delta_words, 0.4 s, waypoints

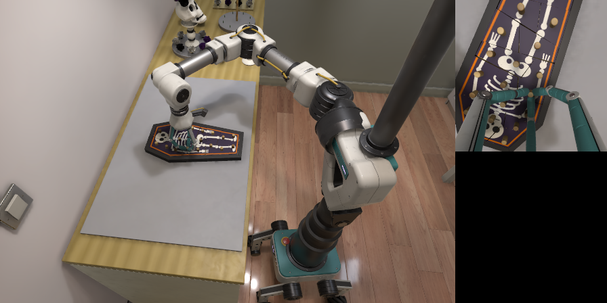R -162 876 670, 0 100 0, -24 0 -97, 6, tips 0 -10 198, 8 4 199, -8 4 199. Base. Camera 920, 0 80 60, 100 1 0

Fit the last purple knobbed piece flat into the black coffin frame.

R up 6 open 5t500497499i502502500m498501500 B500500500
